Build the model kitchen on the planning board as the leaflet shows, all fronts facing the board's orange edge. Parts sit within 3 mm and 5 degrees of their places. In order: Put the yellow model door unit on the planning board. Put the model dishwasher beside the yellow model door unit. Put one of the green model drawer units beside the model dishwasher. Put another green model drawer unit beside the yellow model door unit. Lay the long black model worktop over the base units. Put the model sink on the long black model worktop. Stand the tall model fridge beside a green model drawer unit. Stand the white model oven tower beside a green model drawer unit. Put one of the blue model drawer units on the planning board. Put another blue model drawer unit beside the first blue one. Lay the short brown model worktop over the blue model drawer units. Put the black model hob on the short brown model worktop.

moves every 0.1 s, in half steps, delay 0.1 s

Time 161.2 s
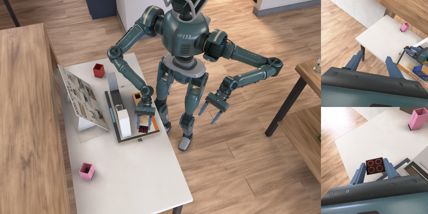C554 R480820451484563424402499520051e437773547 L562780435448564444426499567068e655753503

R482492575501540502500e494516513
R482494575501540502500e497500503
R483494577502540499500e499480492
R483494577502540499500e500470487
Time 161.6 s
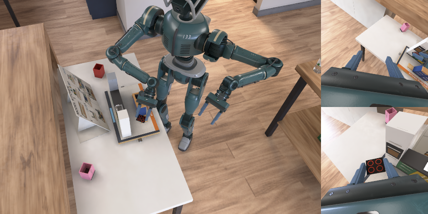C554 R476818467463562431412499547051e436773548 L562780435448564444426499567068e655753503

R485496578502538499500e503466484
R485494578503540501500e507466481
R485494578503540501500e510468480
R485496578502540499500e511470482
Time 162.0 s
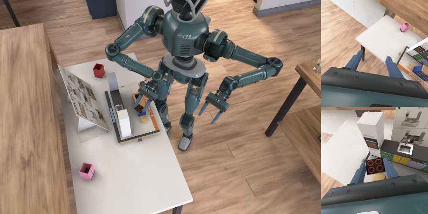C554 R473816481447562442426500567051e436767545 L562780435448564444426499567068e655753503

R486498580502540499500e508472485
R486500580503540501500e512476484
R488504580503538501500e513474483
R489508577502538499500e517462480
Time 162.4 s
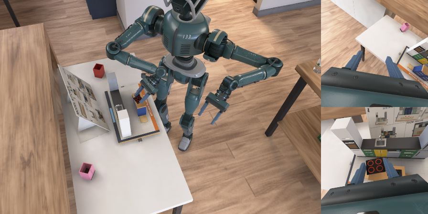C554 R470815498434563459448500585051e438761542 L562780435448564444426499567068e655753503

R490520560502530499500e516478484
R492528540503522501500e513500489
R497522522e510504493
Re501498497
